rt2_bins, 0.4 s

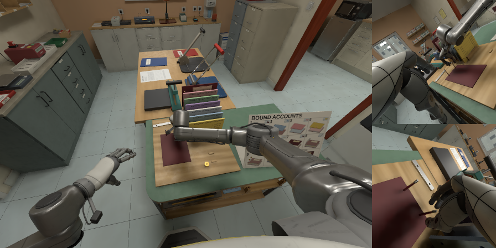R 700 -64 928, 8 -23 -97, 93 36 0, 30, tips 15 28 134, 26 74 135, 7 73 135, -11 43 72. L 415 182 1063, 39 -23 -89, -76 46 -45, 104, tips 9 10 133, 25 -112 135, 6 -113 135, -11 -113 131. Base. Head -10 48. Camera 133 -12 1602, 66 -12 -74, -17 -98 0

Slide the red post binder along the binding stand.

0 128 128 127 128 128 128 193 129 131 128 128 126 128 127 125 128 128 128 128 128 128 128 128 128 128 0 128 128 128 128 128 128 128 128 128 128 128 128 128 128 128 128 128
